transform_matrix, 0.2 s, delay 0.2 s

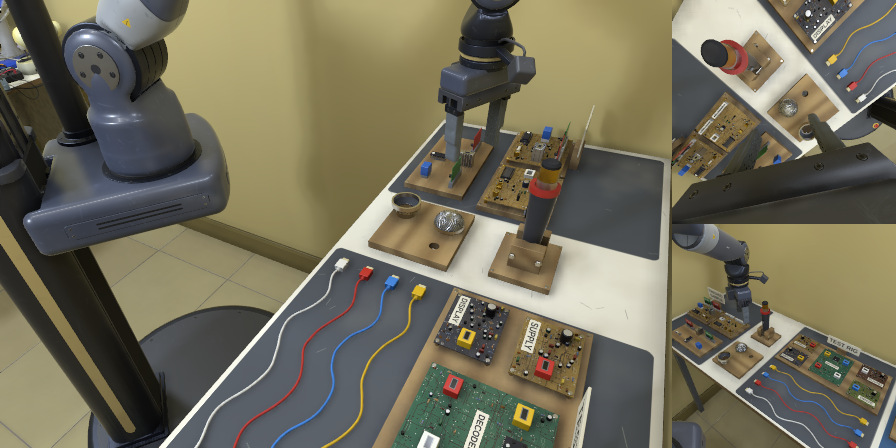R 519 -253 184, 0 -1 -100, -98 -19 0, 69. Base. Camera 131 -755 515, 25 75 -61, 93 -35 -6
matrix: 0.190 -0.982 0.000 0.519 -0.982 -0.190 -0.006 -0.253 0.006 0.001 -1.000 0.184; gripper: 0.069
base: 0.000 0.000 0.000

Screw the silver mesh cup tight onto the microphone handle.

matrix: 0.191 -0.982 -0.002 0.478 -0.982 -0.191 -0.003 -0.188 0.003 0.003 -1.000 0.120
